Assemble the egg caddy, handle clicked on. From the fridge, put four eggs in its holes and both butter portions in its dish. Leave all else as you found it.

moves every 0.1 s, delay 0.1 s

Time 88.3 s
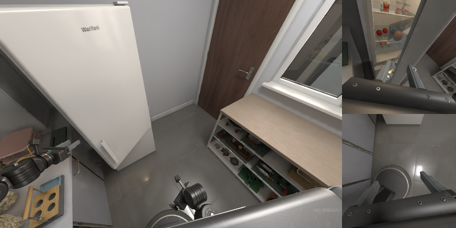C544 R512698286470594517562505578110e569644211 L368636335510545589600497491044e345572224

L486459524504534500500
L492456528504534499500
L498455532505534497500
L504453536506534495500
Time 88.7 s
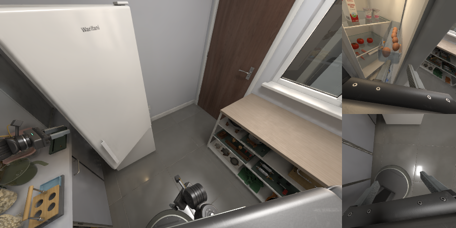C544 R512698286470594517562505578110e569644211 L363620345550539577584498446044e345568229

L510452538506532494500
L513457534506526494500e526482581
L512467526505519496500e528485564
L508484513503511498500e518495537
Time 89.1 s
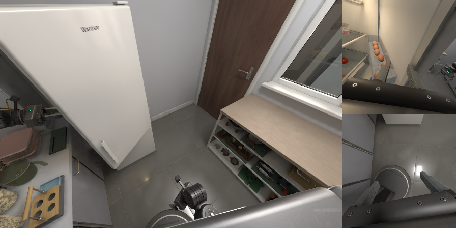C544 R512699286470594517562505578110e569644211 L366602358580528553556498417044e352564259

L503493504
hold
hold
hold
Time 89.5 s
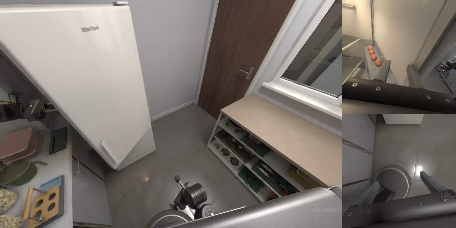C544 R512698286470594517562505578110e569644211 L367599361583526549550500414044e356563269

hold
L502500501
L502500501
hold
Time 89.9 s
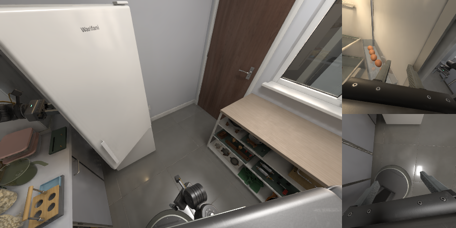C544 R511699286470594517562505578110e569644211 L367599361583526549551500414044e356563269

hold
L501500500
hold
hold
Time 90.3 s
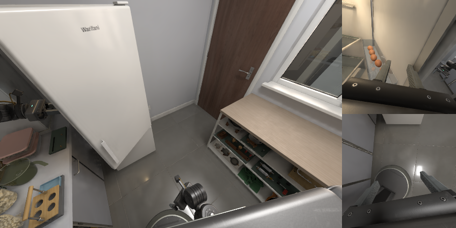C544 R512699286470594517562505578110e569644211 L368599361583526549551500414044e356563269

L506500497
L511500494
L511500494
L509499495
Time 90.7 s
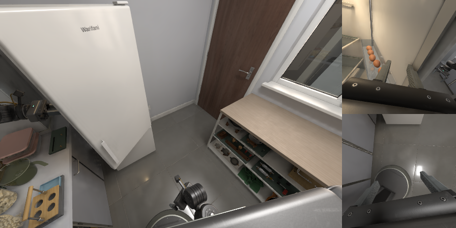C544 R512699286470594517562505578110e569644211 L371599360583526549551500414043e355563266

L509499495
L512499493
L517499490
L521499488
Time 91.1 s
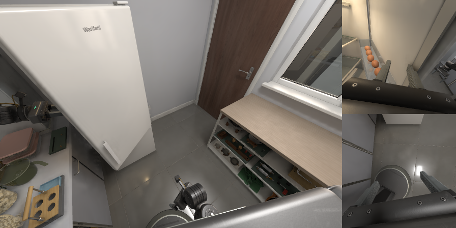C544 R512699286470594517562505578110e569644211 L375599357583526549551500414044e353563262

L526499486500501500500
L529500484
L535500482
L540500481500501500500
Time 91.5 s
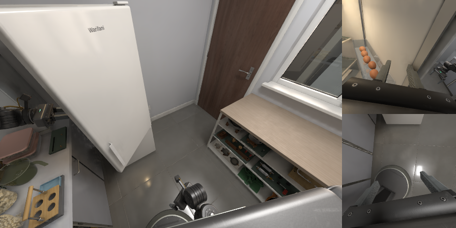C544 R512699286470594517562505578110e569644211 L385599352583526549551500414044e349564253

L546499481
L551499482500502500500
L557500483
L562500484e500504499
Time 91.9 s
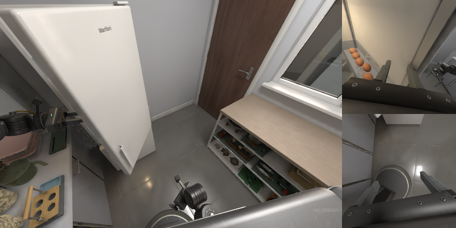C544 R512698286470594517562505578110e569644211 L404599345584527548549500413044e347566246

L569500487500502500500e503505509
L573499490e506506518
L579500495e511510530
L584500499500502499500e518512543
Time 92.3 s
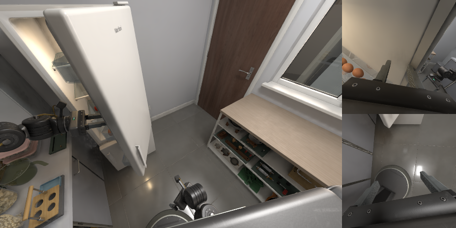C544 R512699286470594517562505578110e569644211 L432599341584527547548500413043e348568248

L588500506
L590500513499502500500
L589500519
L584500524500501500500e552511565
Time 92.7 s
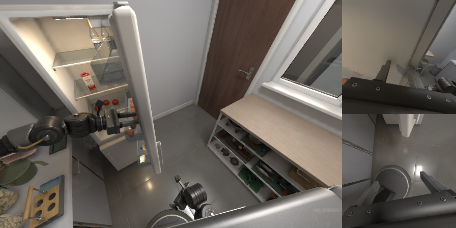C544 R512698286470594517562505578110e569644211 L467599344586527544546499411044e358574269

L575500527501501500500e555507558
L566499528e553504549
L557500528500501500500e552503541
L551500529
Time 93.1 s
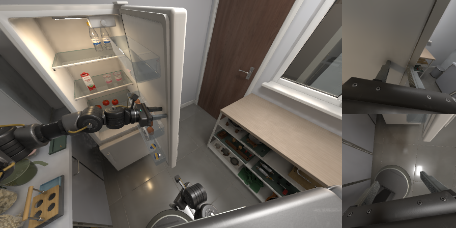C544 R511698286470594517562505578110e569644211 L496599355586526543545500411044e378577292

L546500530500501500500
L542500530
L536500529
L532500528500500501500
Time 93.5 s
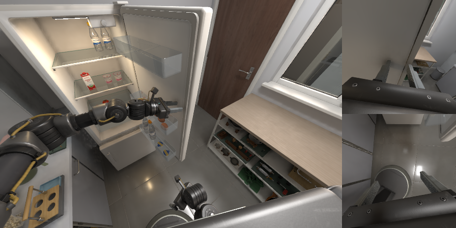C544 R512698286470594517562505578110e569644211 L514599366587526542543499410044e397578304

L527500525e534493514
L524500523e532493512
L519500520500500500500
L516500518
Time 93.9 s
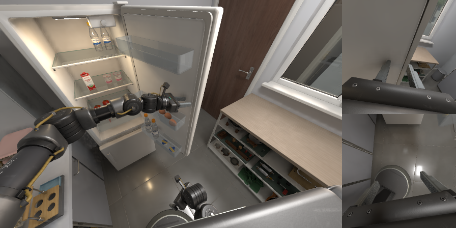C544 R511698286470594517562505578110e569644211 L525599376587527541543499410044e412576311

L512500514
L510500511
L506500508
L504500505
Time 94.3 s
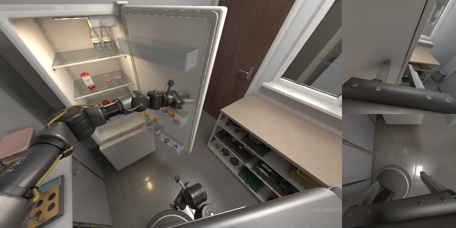C544 R511698286470594517562505578110e569644211 L530599381587527541543499410044e420576313

hold
hold
hold
hold
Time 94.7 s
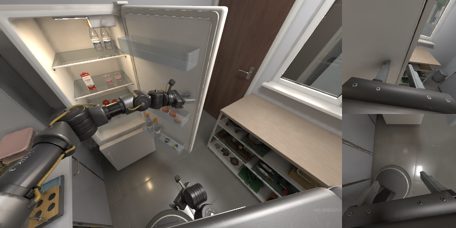C544 R511698286470594517562505578110e569644211 L531599382587527541543499410044e422576313

hold
L499500499
L498500499
hold
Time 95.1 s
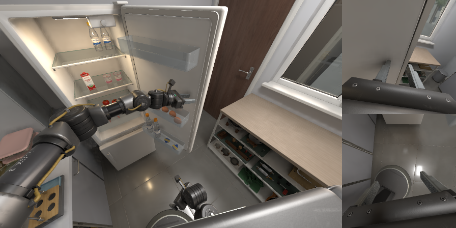C544 R511698286470594517562505578110e569644211 L530599382587527541543499410044e422576313

hold
hold
R500500500500500500463 L493501490501501500510
L485503479502502500500
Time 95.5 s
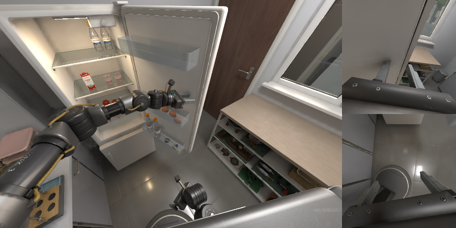C544 R511698286470594517562505578110e569644211 L530599382587527541543499410044e421576313

L473511468506502501500
L465518462509501501500e453517481
L460526458512500502500e449521475
R500498501500501500500 L460528458513500502500e452524471
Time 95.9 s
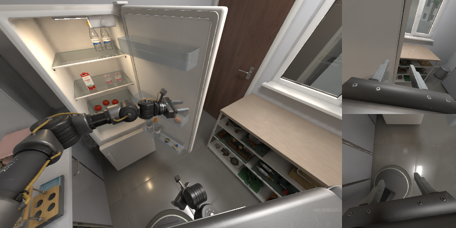C544 R511699286470594517562505578073e569644211 L519605369587524542542508409054e407581308

R499490508499504501500 L461532458514500503500e455527467
R496478519499508502500 L462531460515499503500e460528464
R492463532500515504500 L462533460517498503500e463531460
R490453542500519505500 L462533462518497503500
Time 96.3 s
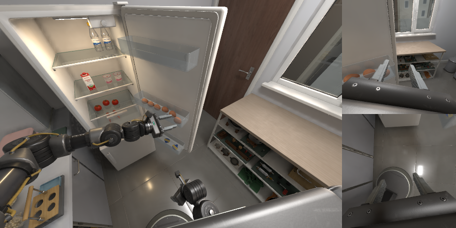C544 R510693291470594518568507573073e569645215 L503617352586519548542529414054e389591295

R489448548501522506500 L462534463519496503500
R488447551503523507500 L463534463520495503500
R488448551505524508500 L463536463521494503500
R486448552506524510500 L463537463522493503500e486530449
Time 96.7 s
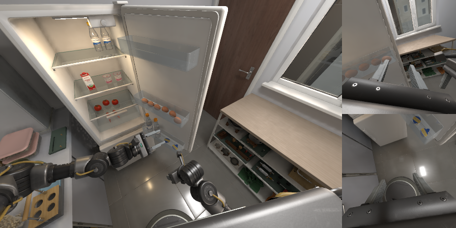C544 R506672310470590531586512549073e578650244 L488630336582510557544552427054e376604276

R484449553507524511500 L462538465523492503500e491528451
R484451554507523512500 L464536468523491503500e497527455
R484453556507523514500 L471531474519492503500
R483455557507522516500 L480523482514494502500
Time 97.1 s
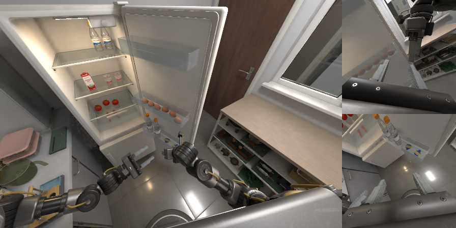C544 R500652332470582549595523520073e577647273 L473645322575495566548574452054e372615256

R482456558507521517500 L490513491508497501500
R481458558506520518500
R479460559504519520500 L500500500
R479465557501517521500
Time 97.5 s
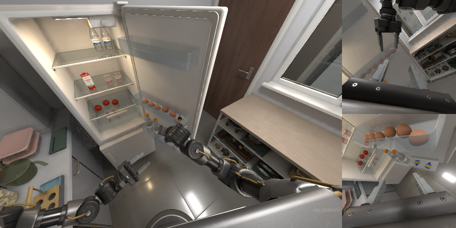C544 R491634356469569565589545495073e570639294 L469650319572489568548579461054e373620249

R481472547499512518500
R485481533498508514500
R492491517
R499497507500502503500
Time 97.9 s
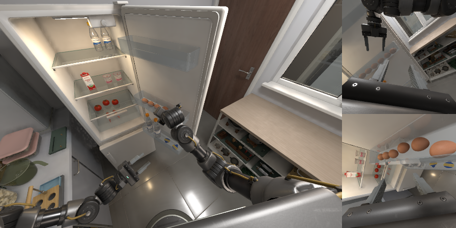C544 R484624373464563569574564480073e554636297 L470650318572489568548579461054e374620249

hold
R502501500
hold
B496500500
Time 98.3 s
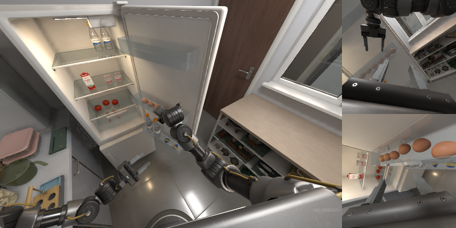C544 R484624374464563569574564480073e552636297 L469650318572490568548579461054e373620249

B485500500
B475500502
B473500508
B483499511
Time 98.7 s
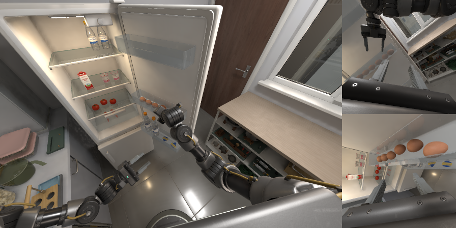C544 R484624373464563569574564480073e552636297 L470650318572490568548578461054e373620249

B492499516
L497503506 B493499524
R497505508 B488499537
L500500500 B483499553
